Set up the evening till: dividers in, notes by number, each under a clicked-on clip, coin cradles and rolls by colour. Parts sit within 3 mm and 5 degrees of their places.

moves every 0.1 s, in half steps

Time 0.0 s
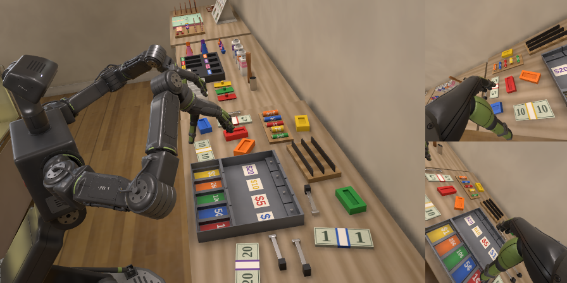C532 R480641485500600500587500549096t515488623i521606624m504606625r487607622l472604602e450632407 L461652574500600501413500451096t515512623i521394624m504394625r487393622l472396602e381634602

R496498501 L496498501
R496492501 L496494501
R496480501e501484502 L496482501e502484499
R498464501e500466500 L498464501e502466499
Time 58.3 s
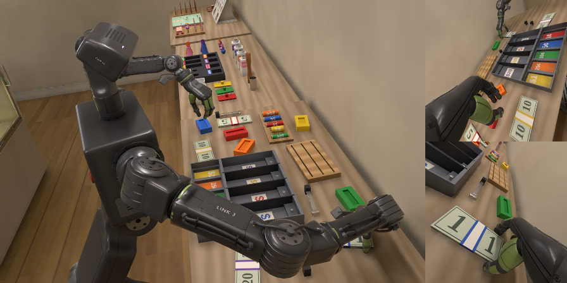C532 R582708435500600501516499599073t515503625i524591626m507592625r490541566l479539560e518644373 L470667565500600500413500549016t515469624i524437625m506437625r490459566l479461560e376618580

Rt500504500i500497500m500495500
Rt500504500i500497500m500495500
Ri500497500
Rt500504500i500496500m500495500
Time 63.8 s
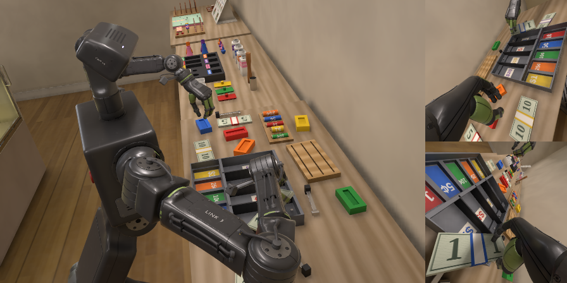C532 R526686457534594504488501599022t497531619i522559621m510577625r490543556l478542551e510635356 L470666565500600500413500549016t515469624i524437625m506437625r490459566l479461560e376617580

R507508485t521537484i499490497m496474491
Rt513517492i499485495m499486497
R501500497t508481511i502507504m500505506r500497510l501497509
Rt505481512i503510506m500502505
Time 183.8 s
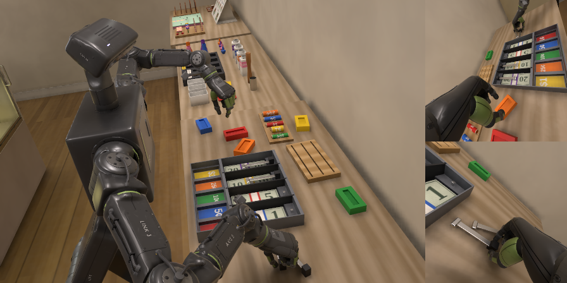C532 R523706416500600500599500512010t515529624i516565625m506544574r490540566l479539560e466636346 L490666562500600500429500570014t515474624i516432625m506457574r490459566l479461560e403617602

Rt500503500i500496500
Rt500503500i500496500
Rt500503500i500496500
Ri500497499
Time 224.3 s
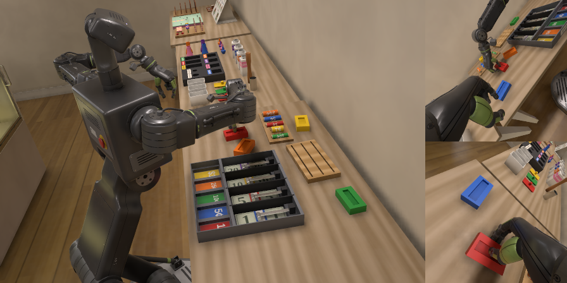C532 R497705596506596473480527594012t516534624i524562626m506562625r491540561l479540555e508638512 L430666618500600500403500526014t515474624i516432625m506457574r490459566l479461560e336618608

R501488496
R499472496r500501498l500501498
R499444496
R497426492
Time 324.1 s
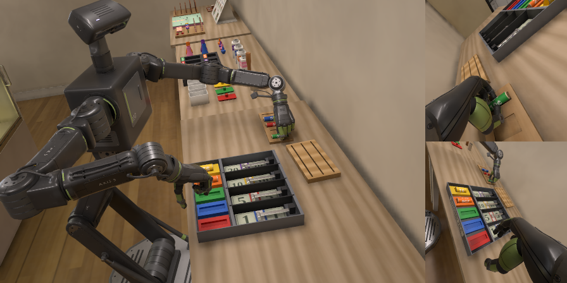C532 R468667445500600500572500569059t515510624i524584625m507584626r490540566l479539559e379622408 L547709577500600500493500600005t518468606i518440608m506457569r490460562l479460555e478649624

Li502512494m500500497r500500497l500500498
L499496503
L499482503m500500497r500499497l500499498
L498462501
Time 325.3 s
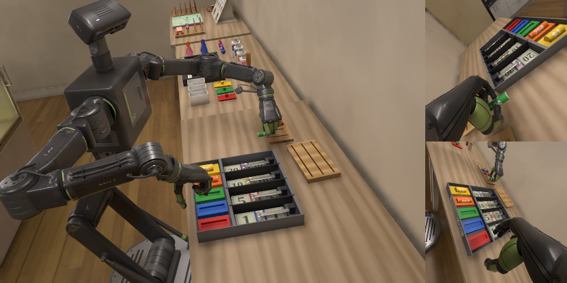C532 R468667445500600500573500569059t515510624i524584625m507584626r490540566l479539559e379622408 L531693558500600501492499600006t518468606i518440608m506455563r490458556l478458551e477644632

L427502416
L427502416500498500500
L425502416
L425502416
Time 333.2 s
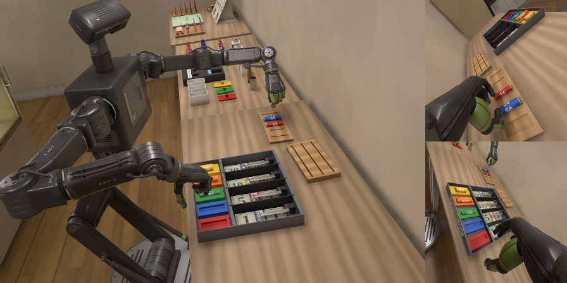C532 R468667445500600500573500569059t515510624i524584625m507584626r490540566l479539559e379622408 L544691615500600500492500600017t517475606i517431607m506457574r490459566l478461559e471639642

L498510501
L497524499
L499544496
L499556496498502501500
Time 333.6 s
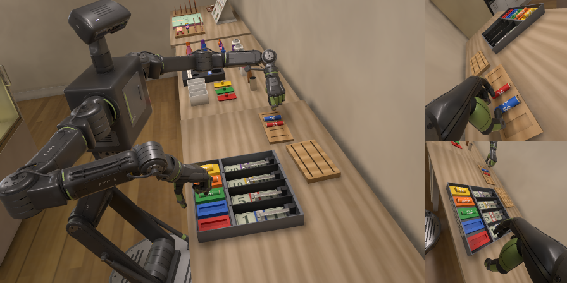C532 R468667445500600500573500569059t515510624i524584625m507584626r490540566l479539559e379622408 L544696615500600500492500600017t517475606i517431607m506457574r490459566l478461559e472642640

L497556499
L497546499
L498534501502500499500
L498524501
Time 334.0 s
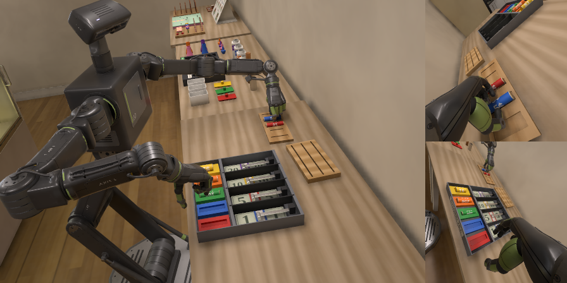C532 R468667445500600500572500569059t515510624i524584625m507584626r490540566l479539559e379622408 L544707615500600500493500600017t517475606i517431607m506457574r490459566l478461559e473646636

L496512501
hold
hold
Lt500495500i500504500
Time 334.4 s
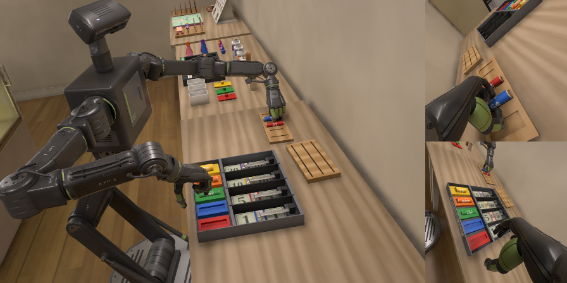C532 R468667445500600500572500569059t515510624i524584625m507584626r490540566l479539559e379622408 L544709615500600500493500600016t517475606i517431607m506457574r490459566l478461559e473647636

hold
Li500504500
Li501504500
Li500504500
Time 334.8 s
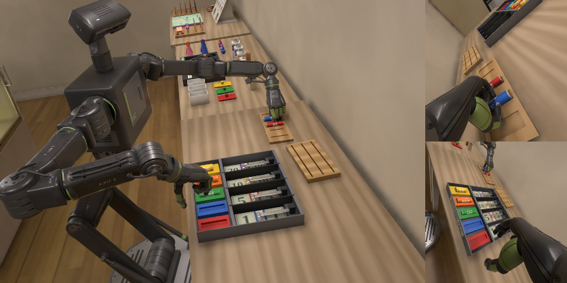C532 R468667445500600500573500569059t515510624i524584625m507584626r490540566l479539559e379622408 L544709615500600500493500600009t517470606i518436607m506457574r490459566l478461559e473647636

Lt500499500i500504500
Lt501497500i500499500
Lt500499499i500502499
Lt501495497i501506497m500500498r500500498l501500499
Lt501492496i502511495m500500497r500500497l501500497
Lt501490496i502511495m500500497
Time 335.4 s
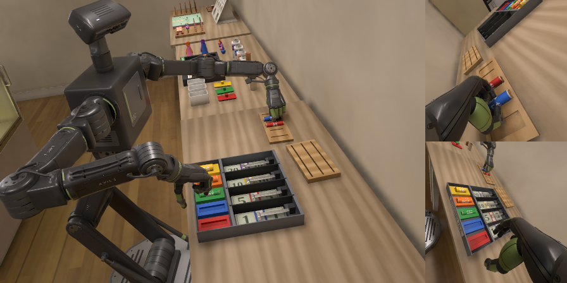C532 R468667445500600500572500569059t515510624i524584625m507584626r490540566l479539559e379622408 L544709615500600500493500600008t517470606i518437607m506457573r490459565l479461559e473647636

Lt501489496i502512495m500500497r500500497
Lt501488495m500500497r500500497l500500498
L498498501m500500497l500500498
Lm500500497r500500497l500499498
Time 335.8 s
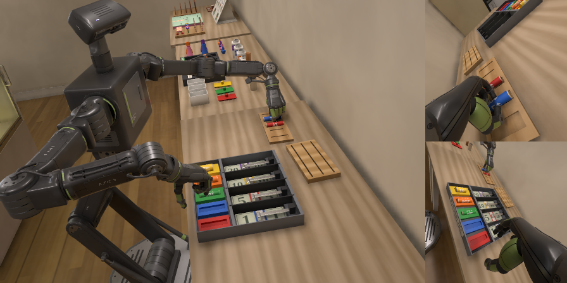C532 R468667445500600500572500569059t515510624i524584625m507584626r490540566l479539559e379622408 L544709615500600500493500600007t518470607i518438608m506457569r490460561l479461555e473647636

hold
Lm500500497r500499497l500499498
hold
L497500499m500500497l500499498
Lm500499498r499499498l500499498
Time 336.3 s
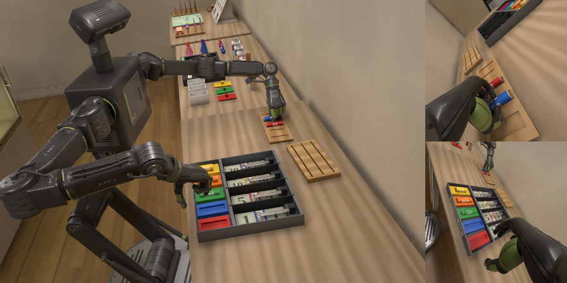C532 R468667445500600500573500569059t515510624i524584625m507584626r490540566l479539559e379622408 L544709615500600500493500600007t518470607i518438608m506457565r490459558l479459553e473647636

hold
hold
L498484501m500499499r500499499
L498464501e498480513
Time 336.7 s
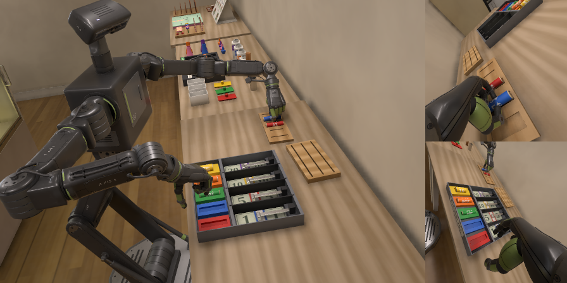C532 R468667445500600500572500569059t515510624i524584625m507584626r490540566l479539559e379622408 L544707614500600500493500600008t518470607i518438608m506455563r490458556l478458551e473647636

L497434499
L493418492
L480430462
L464456430
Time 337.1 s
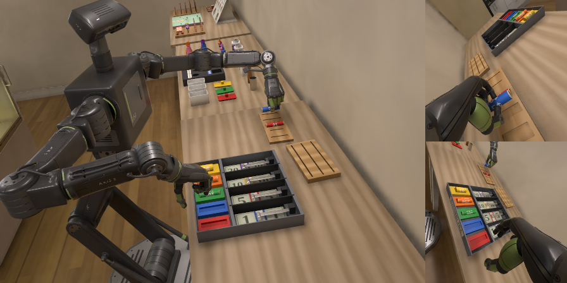C532 R468667445500600500572500569059t515510624i524584625m507584626r490540566l479539559e379622408 L541693609500600501493499600008t518470607i518438608m506455563r490458555l478458551e470641642

L455480410498498501500
L452494402e486504515
L452498400e494502506
L452498400e498502501
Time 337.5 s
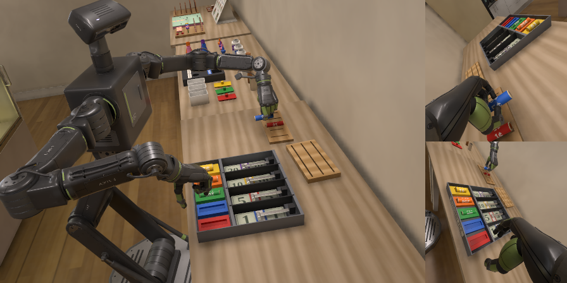C532 R468667445500600500573500569059t515510624i524584625m507584626r490540566l479539559e379622408 L531692588500600500492500600008t518470607i518438608m506455563r490458555l478458551e467642646

L450500403
L450500401
L450500401500498500500
L452500402
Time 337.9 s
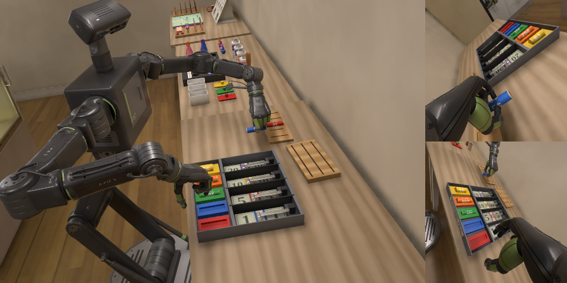C532 R468667445500600500573500569059t515510624i524584625m507584626r490540566l479539559e379622408 L521693566500600501491499600008t518470607i518438608m506455563r490458555l478458551e469644643

L450500403
L450500403
L451500405498498501500e527508456
L450500403e529506449
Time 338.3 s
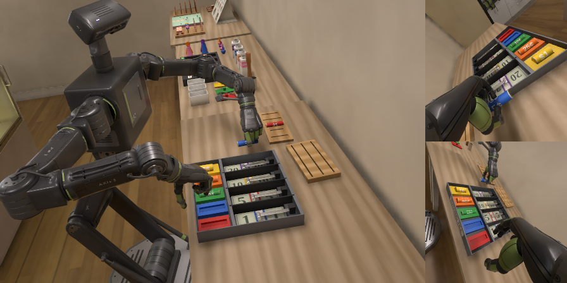C532 R468667445500600500572500569059t515510624i524584625m507584626r490540566l479539559e379622408 L510694544499600500490499600008t518470607i518438608m506455563r490458555l478458551e474646635

L451498405e528510443
L450498403e528512435
L451502405e526512429
L450500403e524512424
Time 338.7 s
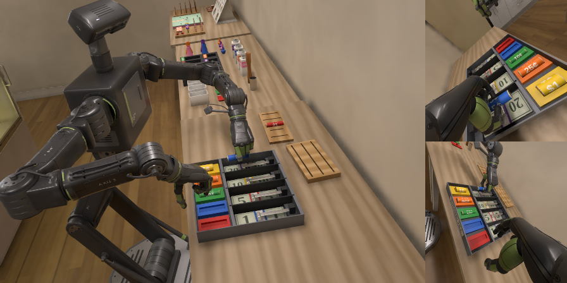C532 R468667445500600500572500569059t515510624i524584625m507584626r490540566l479539559e379622408 L500695523499600500490500599008t518470607i518438608m506455563r490458555l478458551e480648621

L450500403500498500500e520512420
L451498405e516512414
L451500405e511510411
L450500403e506510409
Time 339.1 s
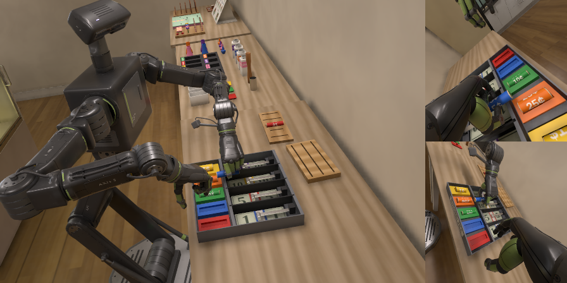C532 R468667445500600500573500569059t515510624i524584625m507584626r490540566l479539559e379622408 L490695501499600501489499599008t518470607i518438608m506455563r490458555l478458551e483651603

L450500403497498499500e500508404
L452498407
L454498412
L457500420t500488494r500499500e491490414
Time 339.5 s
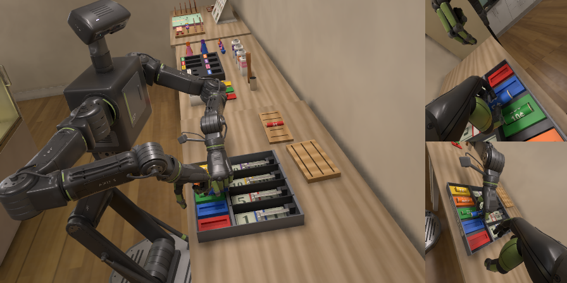C532 R468667445500600500573500569059t515510624i524584625m507584626r490540566l479539559e379622408 L482696483500600500488500599008t518470607i518438608m506455563r490458555l478458551e482652582

L467498437e495476434
L479496459e495482455
L489496483e496492476
hold
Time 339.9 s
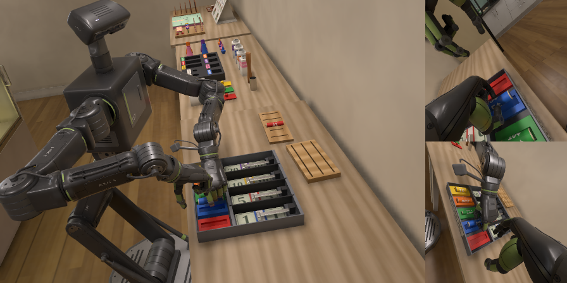C532 R468667445500600500573500569059t515510624i524584625m507584626r490540566l479539559e379622408 L477696472500600500488500599008t517470607i518438608m506455563r490457556l478458551e481649572

hold
hold
hold
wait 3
L499496504
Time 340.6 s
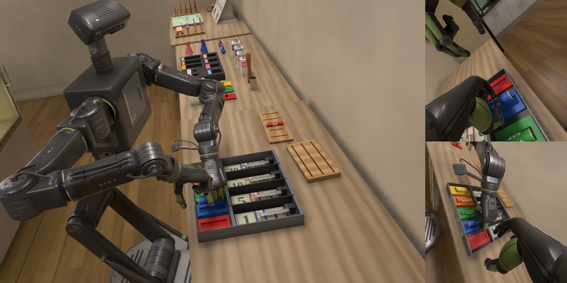C532 R468667445500600500573500569059t515510624i524584625m507584626r490540566l479539559e379622408 L477696472500600500488500599008t517470607i518438608m506455563r490457556l478458551e481649572

hold
hold
hold
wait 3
L496506501501500504500
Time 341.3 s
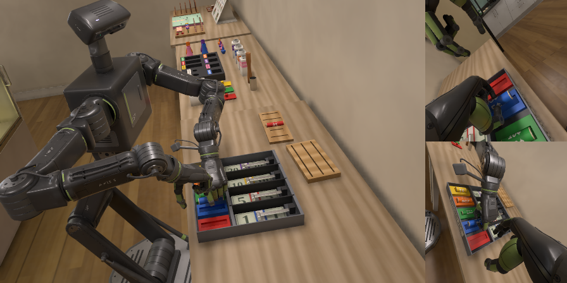C532 R468667445500600500572500569059t515510624i524584625m507584626r490540566l479539559e379622408 L477696473499600500488500599008t517470607i518438608m506455563r490457556l478458551e482649573

L496516501501500508500
L498524501501502508500
L499526503
L497524503501500502500
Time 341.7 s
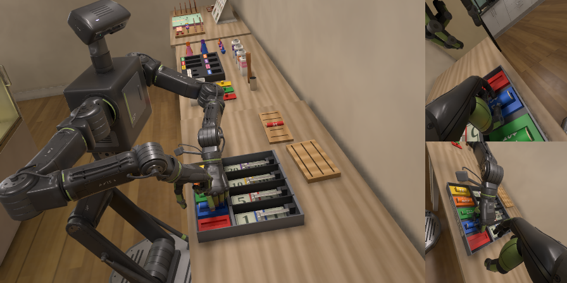C532 R468667445500600500573500569059t515510624i524584625m507584626r490540566l479539559e379622408 L476702472495600501489499599008t517470607i518438608m506455563r490457556l478458551e480652572

L497520503t500491495i502509495
Lt500497499i501503499
L499500503t500501500i500499500
Lt500504500i499497500
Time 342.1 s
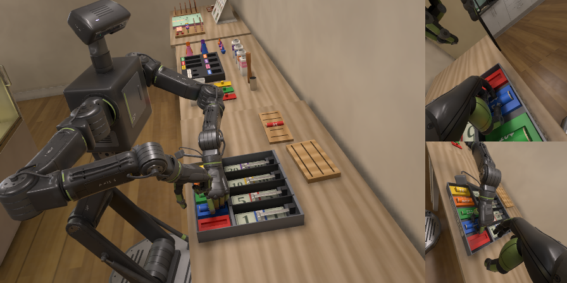C532 R468667445500600500572500569059t515510624i524584625m507584626r490540566l479539559e379622408 L476705473494600501489499599009t517470607i518438608m506455563r490457556l478458551e479654572

Lt500505501i499495500
L499498503t500504500i499495500m500500501
Lt500501499m500501505r500501502l500501501
Li500499499m500502507r500502506l501502505
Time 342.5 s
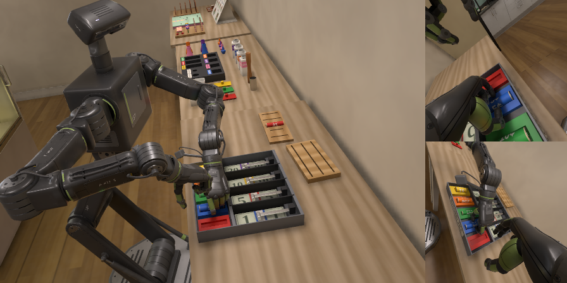C532 R468667445500600500573500569059t515510624i524584625m507584626r490540566l479539559e379622408 L476705473494600501489499599015t517474607i517432608m506456566r490457557l478459551e479653572

Lm500502508r500502504l500502504
Lm500500506r500502507l501502504
Lm500499504l501502503
Lr500500505
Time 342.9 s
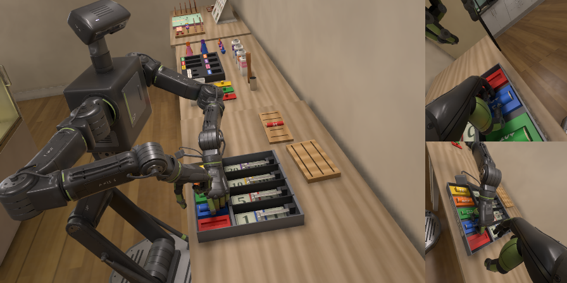C532 R468667445500600500572500569059t515510624i524584625m507584626r490540566l479539559e379622408 L476705473494600501489499599015t517474606i517432608m506456573r490460564l479462557e479653572

Lr500500502l500500502
Lm500500501
Lr500500501
R498496501 L499496503l500499501
R504496492 L499482503
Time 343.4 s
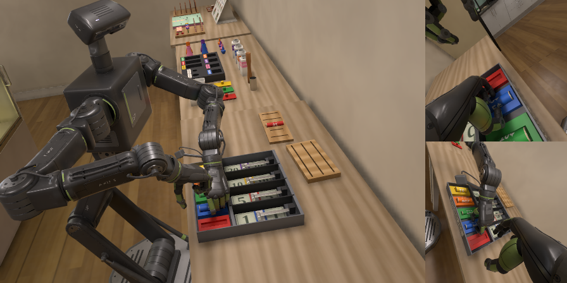C532 R468667445500600500572500569059t515510624i524584625m507584626r490540566l479539559e379622408 L476704473494600501489498599015t517474606i517432608m506456574r490460566l478461559e479653572

R510494481 L499464503
R519492465 L498442501
R527490452 L499426504e519448500
R532490446 L507422521e527432516
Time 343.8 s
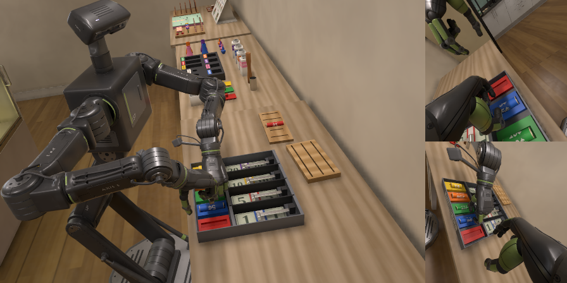C532 R473665436500600500572500569059t515510624i524584625m507584626r490540566l479539559e382622407 L477691473495600501489499599015t517474606i517432608m506456574r490460566l478461559e482647572

R529490449 L519430542e525444536
R523490462 L532456567e521472558
R515492476 L544486586e515494577
R507494489 L549500595
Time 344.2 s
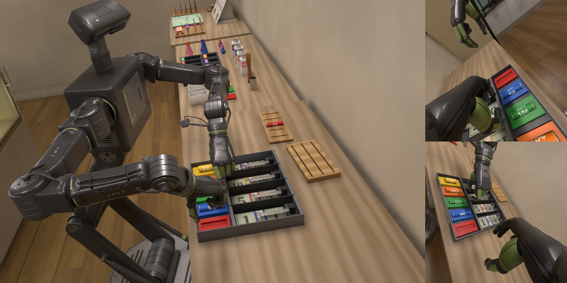C532 R478664428500600501572499569059t515510624i524584625m507584626r490540566l479539559e387622407 L483684486495600501489499599015t517474606i517432608m506456574r490460566l478461559e487639585

L547504596499502498500e501512587
L548506598e495516587
L547504596
L549504595
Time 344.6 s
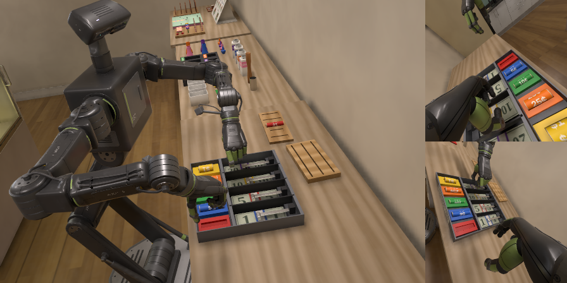C532 R478664428500600500572500569059t515510624i524584625m507584626r490540566l479539559e387622407 L494685506496600500489499599015t517474606i517432608m506456574r490460566l478461559e486642605

L549504595
L550504597501500497500
L549504595
L547504596
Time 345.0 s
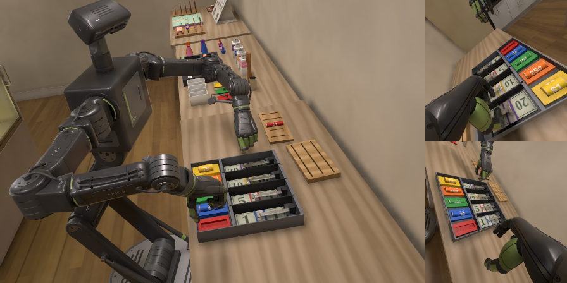C532 R478664428500600500572500569059t515510624i524584625m507584626r490540566l479539559e387622407 L506687529497600501489499599015t517474606i517432608m506456574r490460566l478461559e482642622

L547504596e477490559
L549504595499502498500
L551504596
L548506598
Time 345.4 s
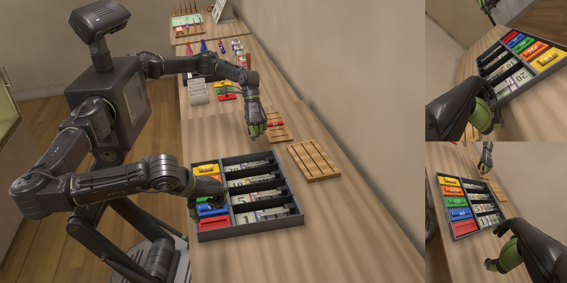C532 R478664428500600500572500569059t515510624i524584625m507584626r490540566l479539559e387622407 L517688550498600500490500600015t517474606i517432608m506456574r490460566l478461559e476641634

L547504596
L549504595501500497500
L549504595
L549504595
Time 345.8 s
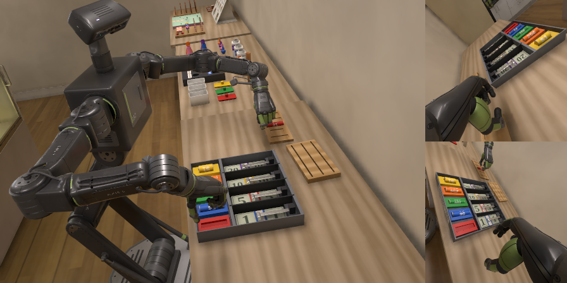C532 R478664428500600500572500569059t515510624i524584625m507584626r490540566l479539559e387622407 L526689568498600500490500600015t517474606i517432608m506456574r490460566l478461559e471641641

L548504598e495492510
L547504596501500497500e498490507
L548504593e502494499
L544504588e507496491
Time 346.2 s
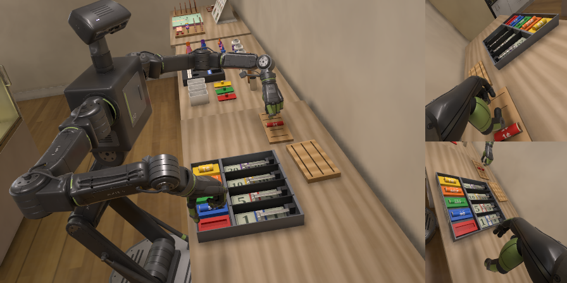C532 R478664428500600500572500569059t515510624i524584625m507584626r490540566l479539559e387622407 L538690591499600500490500600015t517474606i517432608m506456574r490460566l478461559e471640643

L539502579499502498500e512496485
L530502561e513498483
L519500540e512496485
L507498519
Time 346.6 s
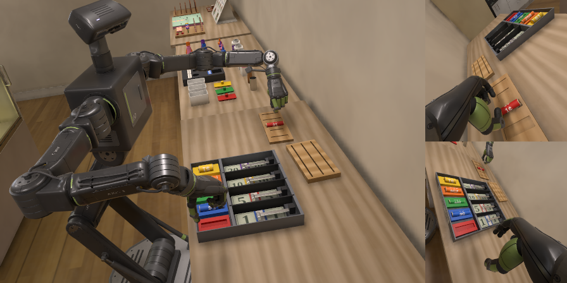C532 R478664428500600500572500569059t515510624i524584625m507584626r490540566l479539559e387622407 L544691603500600500491500600015t517474606i517432608m506456574r490460566l478461559e473639640

L501498508
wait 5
R499496503
hold
L498498501
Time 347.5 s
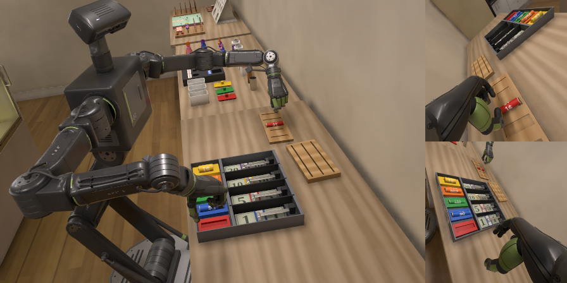C532 R478664428500600500572500569059t515510624i524584625m507584626r490540566l479539559e387621407 L545691603500600500491500600015t517474606i517432608m506456574r490460566l478461559e473639639

hold
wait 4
L498510501
L497526499
L499546496500502500500
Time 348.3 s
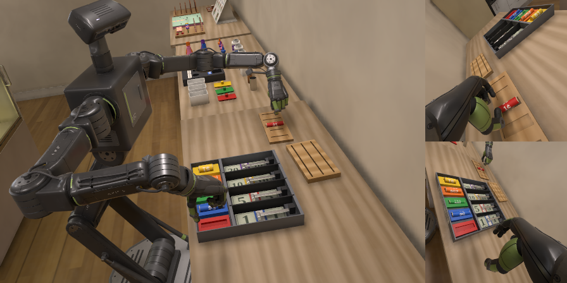C532 R478664428500600500572500569059t515510624i524584625m507584626r490540566l479539559e387621407 L544695603500600500491500600015t517474606i517432608m506456574r490460566l478461559e473640639

L498556494
L499554496
L497548499
L496536501
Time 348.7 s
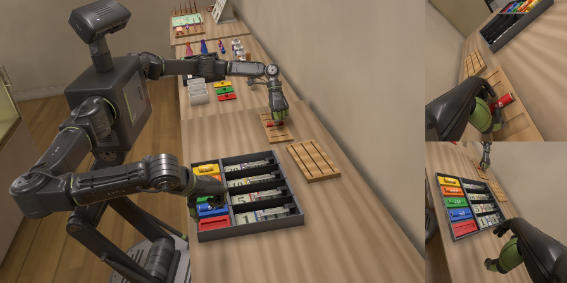C532 R478664428500600500572500569059t515510624i524584625m507584626r490540566l479539559e387621407 L545705602500600500492500600015t517474606i517432608m506456574r490460566l478461559e474645635

L496524501
L498512501
hold
hold
Lt501495500i501505500
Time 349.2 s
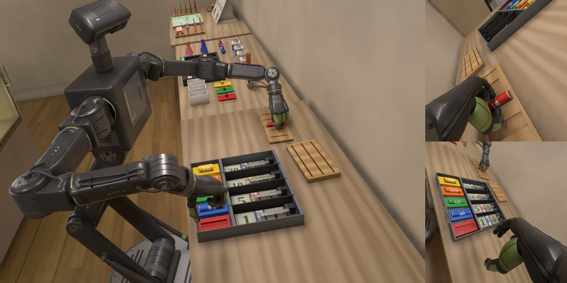C532 R478664428500600500572500569059t515510624i524584625m507584626r490540566l479539559e387621407 L545709602500600500492500600015t517474606i517432608m506456574r490460566l478461559e474647634

hold
Li500505500
Lt500498500i500505500
Li501505500
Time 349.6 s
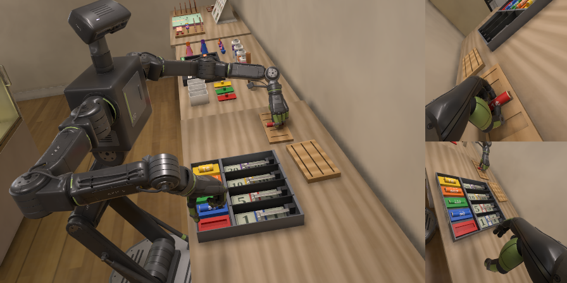C532 R478664428500600500572500569059t515510624i524584625m507584626r490540566l479539559e387621407 L545709602500600500492500600007t518469606i518438608m506456574r490460566l478461559e474647634

Li500499500
Lt500498498i501503498m500500499r500500499
Lt501493497i501507496m500500497r500500497l501499498
Lt501491495i502511494
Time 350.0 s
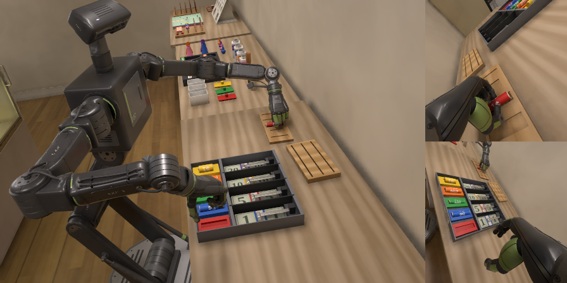C532 R478664428500600500572500569059t515510624i524584625m507584626r490540566l479539559e387621407 L545709602500600500492500600006t518469606i518438608m506456574r490460566l478461559e474647634

Lm500500497r500500497l501499497
Lt501489495i502513494m500500497r500500497
Lm500500497l500500498
Lm500500497r500500497l500500498
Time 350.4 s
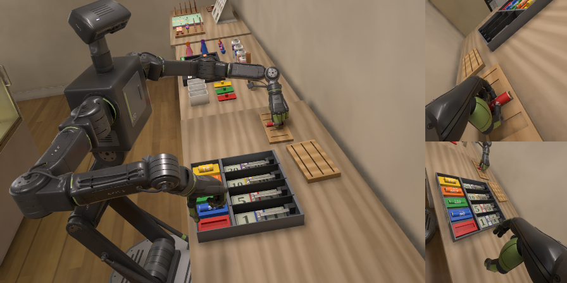C532 R478664428500600500572500569059t515510624i524584625m507584626r490540566l479539559e387621407 L545709602500600500492500600006t518469606i518439608m506456569r490460562l479460556e474647634

L498496501m500500497r500500497l500500498
L498482501
L498462501m500500497r500499497l500499498
L497436499e499470520
